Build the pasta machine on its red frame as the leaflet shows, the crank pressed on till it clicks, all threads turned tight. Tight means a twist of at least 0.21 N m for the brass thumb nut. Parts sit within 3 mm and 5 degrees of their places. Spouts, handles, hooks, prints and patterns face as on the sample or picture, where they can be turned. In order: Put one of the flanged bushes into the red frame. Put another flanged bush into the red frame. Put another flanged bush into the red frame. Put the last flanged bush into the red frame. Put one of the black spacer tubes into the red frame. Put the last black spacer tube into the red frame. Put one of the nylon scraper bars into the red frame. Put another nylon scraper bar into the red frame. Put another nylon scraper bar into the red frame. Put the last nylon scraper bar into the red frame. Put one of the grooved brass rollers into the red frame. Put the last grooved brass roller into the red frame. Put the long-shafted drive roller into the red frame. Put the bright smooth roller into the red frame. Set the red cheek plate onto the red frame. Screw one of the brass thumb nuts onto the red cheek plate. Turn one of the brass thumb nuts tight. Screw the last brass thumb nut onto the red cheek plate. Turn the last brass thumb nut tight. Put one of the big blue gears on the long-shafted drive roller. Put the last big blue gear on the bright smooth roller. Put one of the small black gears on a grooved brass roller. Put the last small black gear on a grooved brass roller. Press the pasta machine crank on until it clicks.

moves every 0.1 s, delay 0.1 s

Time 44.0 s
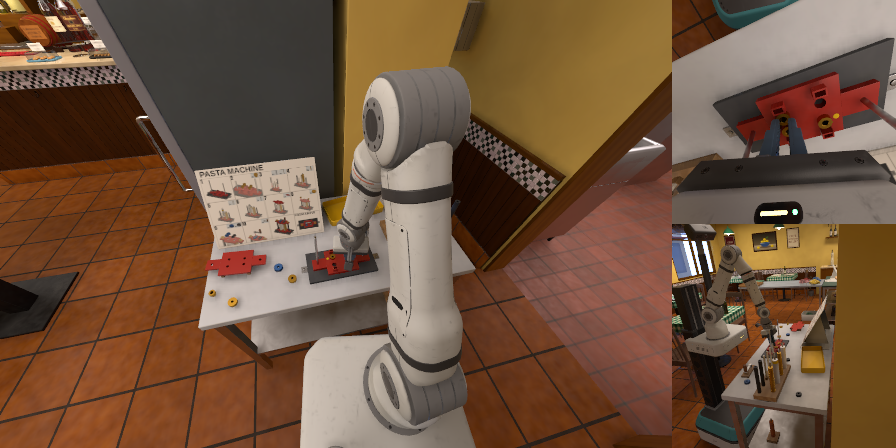C548 R513674362501598520400500503011e523531315

R500494500
R500492500
R500492500
R499492500
R497488497
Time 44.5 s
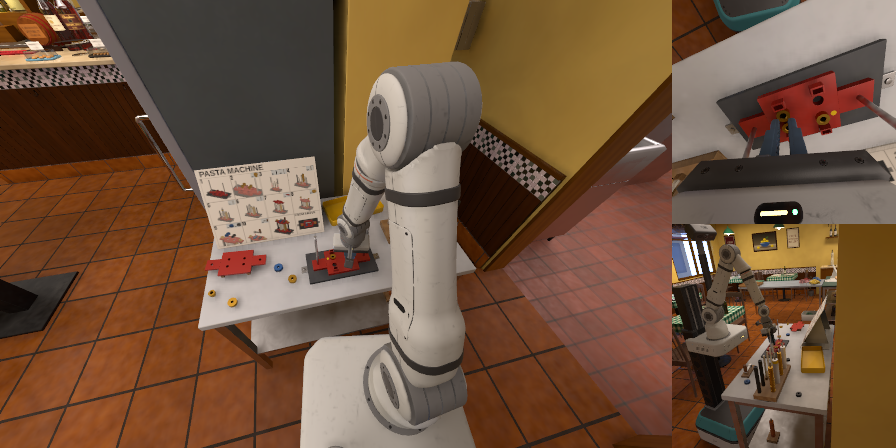C548 R513671362501598519400500503011e525530312

R493484491499499500530
R482486480499498500500
R471491470499497500500
R462496463498496499500
R457496462497495499500
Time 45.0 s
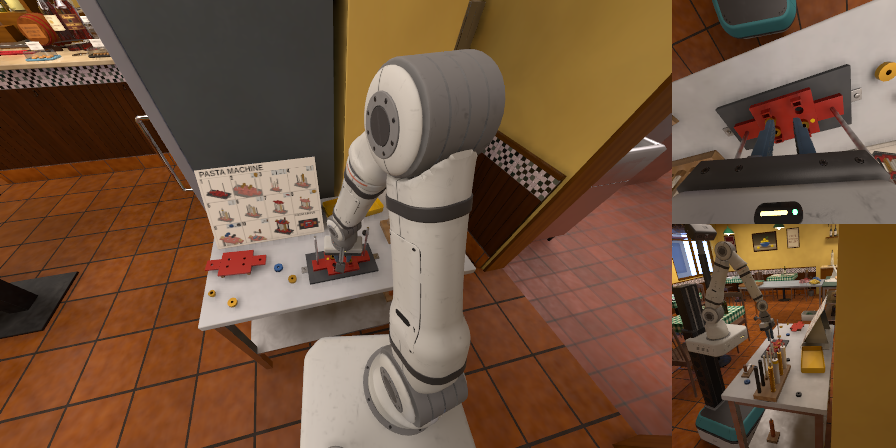C548 R505666353500598518400500500030e523526304

R453496466497495499500
R450496471497495500500
R446497477497495500500
R444496482497494500500
R442496489497494500500
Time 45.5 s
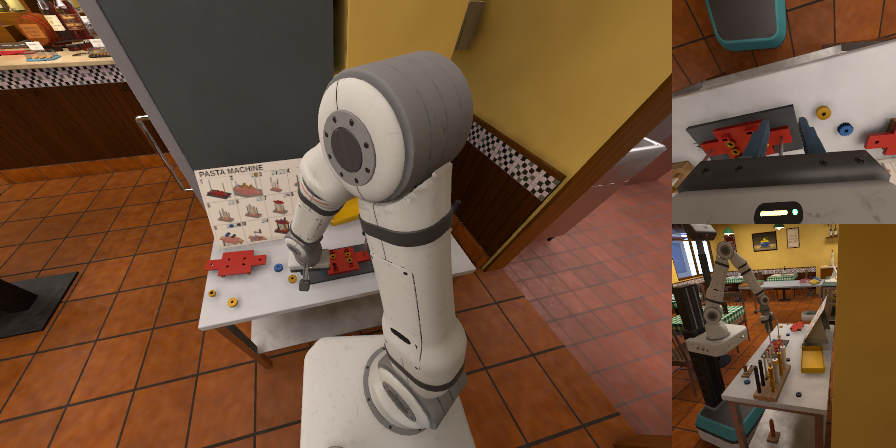C548 R478663337501599513401502490041e511526294

R441496494496495500500
R440496498496495500500
R440496501497494500500
R441495502497494501500
R441496502497495501500
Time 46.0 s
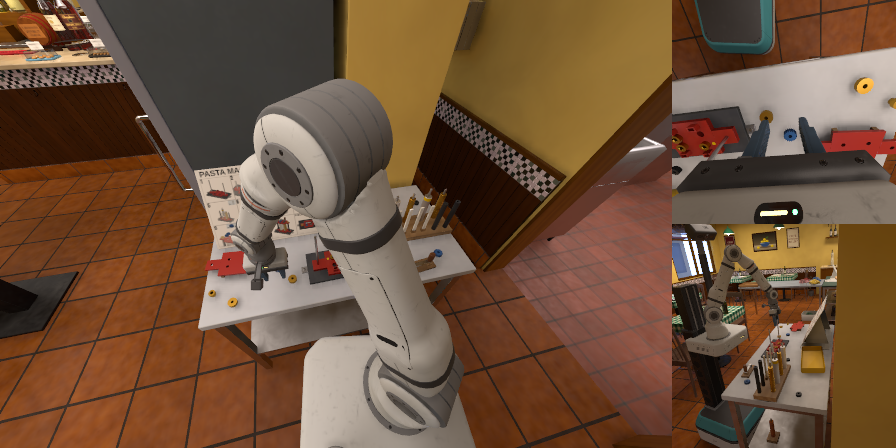C548 R451661335501600509402503481041e499530295

R441496502497495500500
R441496501498495500500
R441495501498494501500
R442495501497494501500
R443496502497495501500
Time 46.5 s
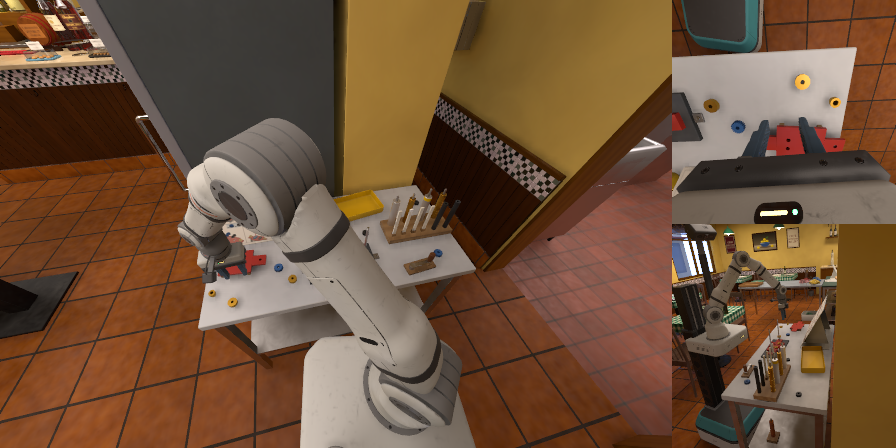C548 R418659336500600504404501471041e481542298

R446497502498495500500
R456501501498496500500
R468507501498497501500
R483514501
R493516501
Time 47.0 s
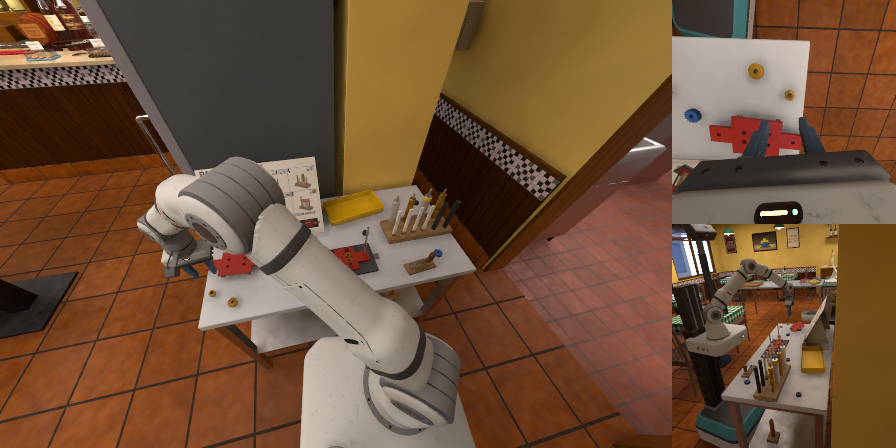C548 R399660336500600500406500466041e471552300

R499511500
R500504500
hold
hold
hold
R501506495504500501491
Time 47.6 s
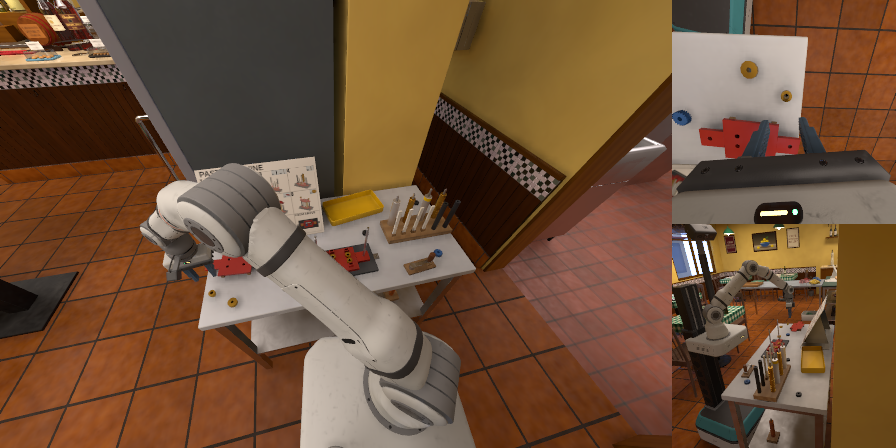C548 R398664336500600500406500466041e469555301

R501514490508500502500
R501522485511500504500
R501526485512500504500
R502528488509500503500
R501527493505500502500
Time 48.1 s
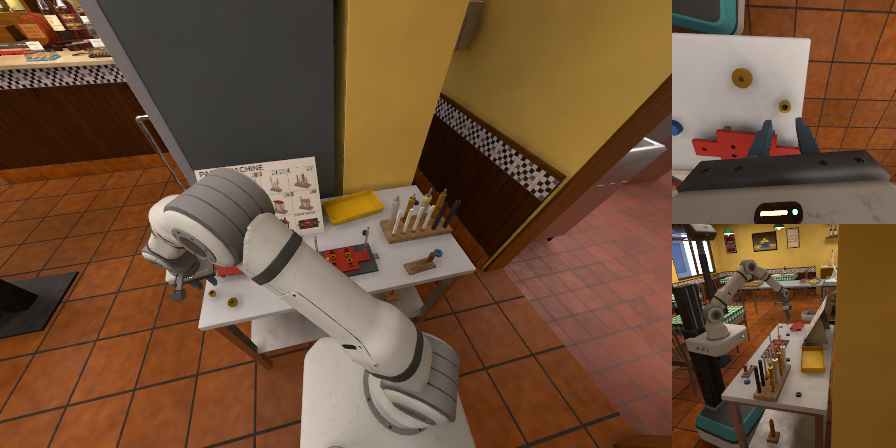C548 R399673330495599515406500466032e466554295

R500521498502500501500
R500514500
R500506500
hold
hold
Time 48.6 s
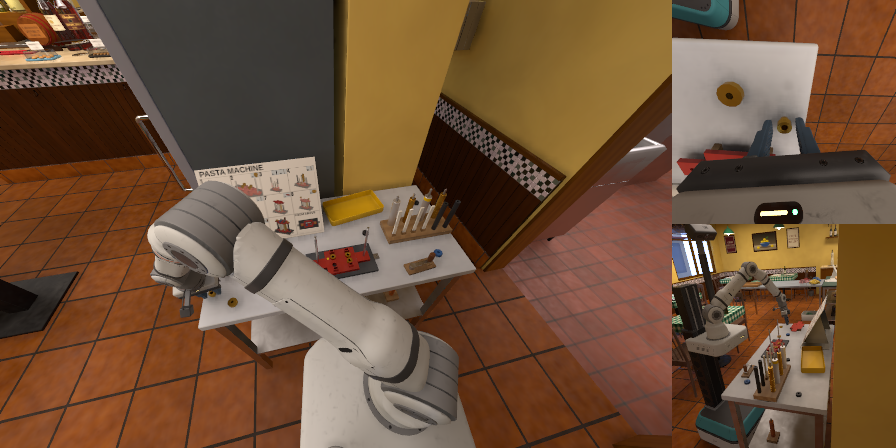C548 R399681329494598518406500466032e464557295

R500500500500500500479
hold
hold
hold
hold
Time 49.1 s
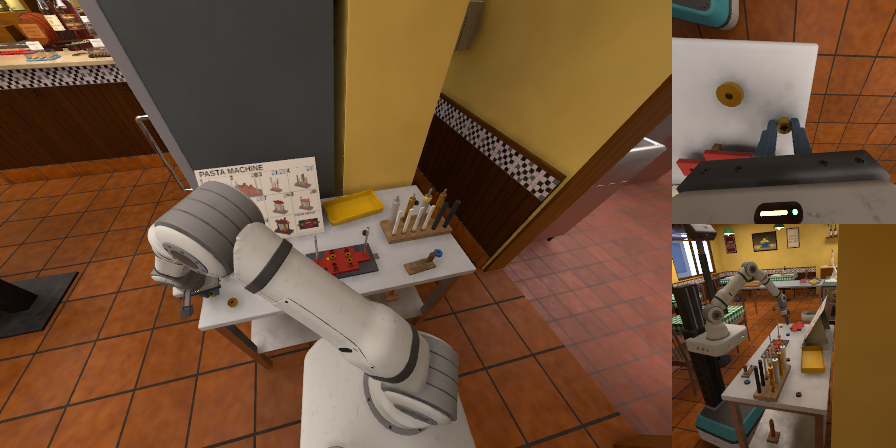C548 R399681329494598518406500466019e464557295

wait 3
R501489500
R505480500
R516476502
R530481504
R543484506
R552486506
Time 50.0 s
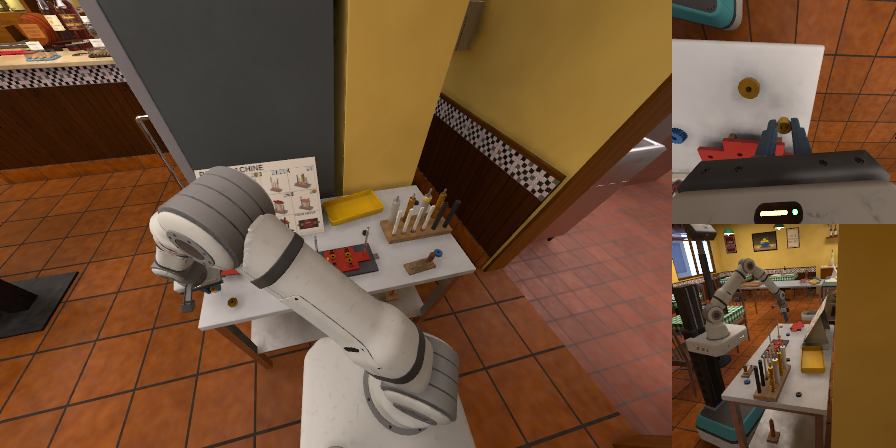C548 R407672331493598518406500466019e473547294

R557487507
R557488507
R556488507
R556488507
R556487507
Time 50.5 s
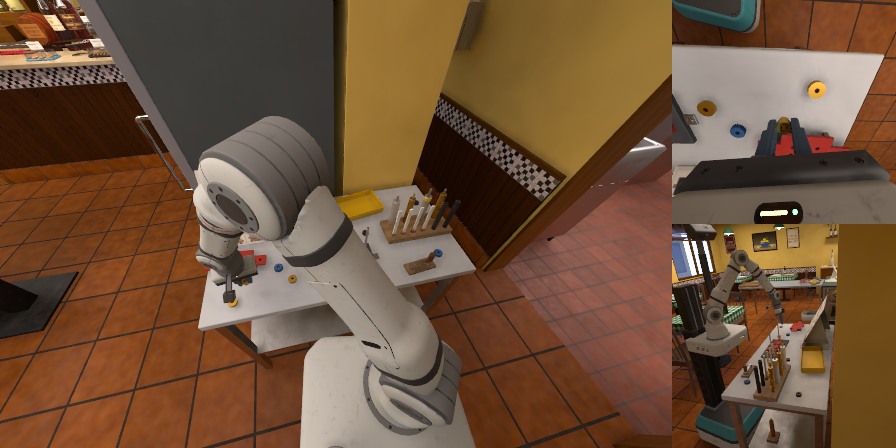C548 R435666334493598518406500465019e491534295

R556487507
R556488507
R556488508
R555488511
R554487514
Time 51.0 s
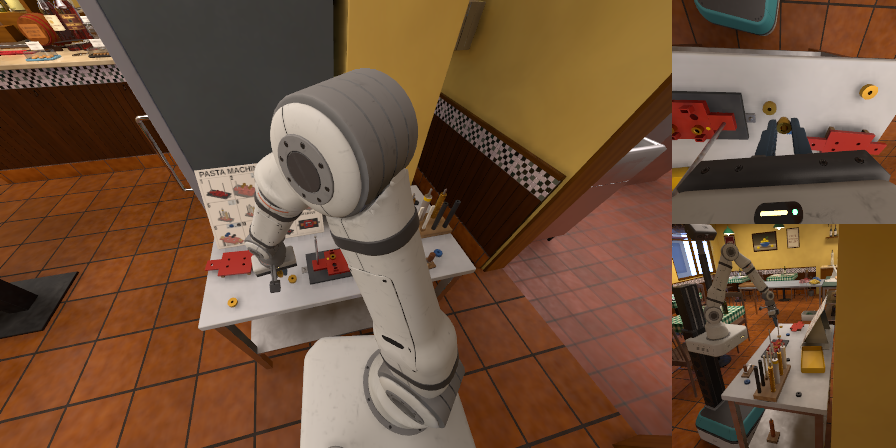C548 R463660338493598518406500465019e509525293

R553487517
R552488521
R550490525
R546494528
R538506526
